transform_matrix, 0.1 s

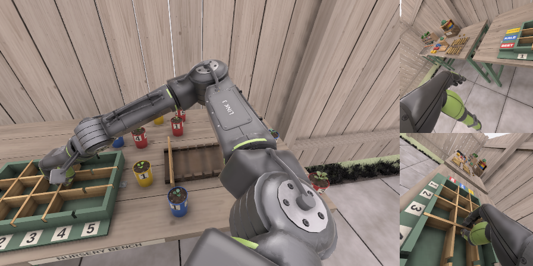R 557 -142 867, 20 10 -97, 88 42 22, 3, tips 16 43 123, 21 58 126, 5 64 126, -10 40 66, -22 39 60. L 452 329 1038, 1 -1 -100, -100 -9 -1, 96, tips 15 12 123, 21 -106 124, 4 -106 125, -13 -107 122, -28 -104 102. Base. Head -59 38. Camera 67 -73 1285, 41 -68 -61, -85 -52 0
right matrix: -0.435 0.878 0.201 0.557 0.900 0.424 0.096 -0.142 0.000 0.223 -0.975 0.867; gripper: 0.003; thumb: 0.016 0.043 0.123; index: 0.021 0.058 0.126; middle: 0.005 0.064 0.126; ring: -0.010 0.040 0.066; little: -0.022 0.039 0.060
left matrix: 0.089 -0.996 0.006 0.452 -0.996 -0.089 -0.008 0.329 0.009 -0.005 -1.000 1.038; gripper: 0.096; thumb: 0.015 0.012 0.123; index: 0.021 -0.106 0.124; middle: 0.004 -0.106 0.125; ring: -0.013 -0.107 0.122; little: -0.028 -0.104 0.102
base: 0.000 0.000 0.000
head: -1.025 0.659

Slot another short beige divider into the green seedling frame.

right matrix: -0.435 0.878 0.200 0.556 0.901 0.424 0.096 -0.143 0.000 0.222 -0.975 0.864; gripper: 0.000; thumb: 0.018 0.048 0.121; index: 0.021 0.053 0.124; middle: 0.005 0.063 0.126; ring: -0.010 0.040 0.067; little: -0.020 0.039 0.060
left matrix: 0.089 -0.996 0.006 0.452 -0.996 -0.089 -0.009 0.328 0.009 -0.005 -1.000 1.038
